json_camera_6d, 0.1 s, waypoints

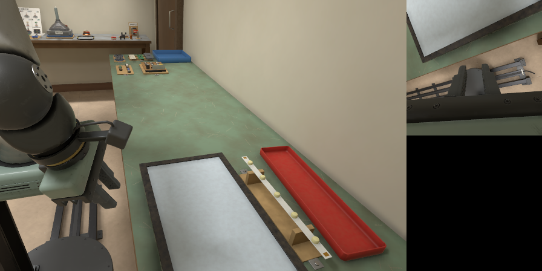R -156 96 437, 20 63 75, 3 76 -65, 25. Base. Camera 461, 6 -87 -48
{"arm": {"position": [-0.156, 0.096, 0.437], "rotation": [0.980, -0.151, -0.129, 0.033, 0.762, -0.647], "gripper": 0.025}, "base": [0.000, 0.000, 0.000]}

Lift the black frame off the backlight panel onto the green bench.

{"arm": {"position": [-0.158, 0.109, 0.455], "rotation": [0.945, -0.123, -0.303, -0.056, 0.853, -0.519], "gripper": 0.025}, "base": [0.000, 0.000, 0.000]}
